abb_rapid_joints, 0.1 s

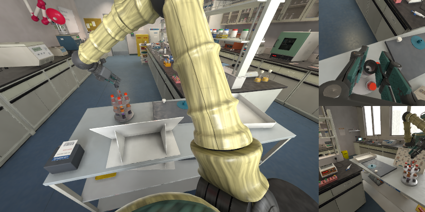R joints 144 11 28 92 -74 -74 -66, 850 -230 319, 30 -62 -72, -90 -44 0, 27. Torso joints 593. Base. Head -37 36. Camera 120 -53 607, 65 -49 -59, -60 -80 0
MoveAbsJ [143.9,10.8,27.7,91.8,-73.5,-73.7,-65.8], vmax, fine, tool0;
g_MoveTo 26.6;
Set_torso [593.0];
Set_base [0.0,0.0,0.0];
Set_head [-37.0,35.9];

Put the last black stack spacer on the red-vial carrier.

MoveAbsJ [143.4,10.6,27.3,92.4,-73.9,-72.8,-64.8], vmax, fine, tool0;
g_MoveTo 16.2;
Set_base [0.1,0.0,0.0];
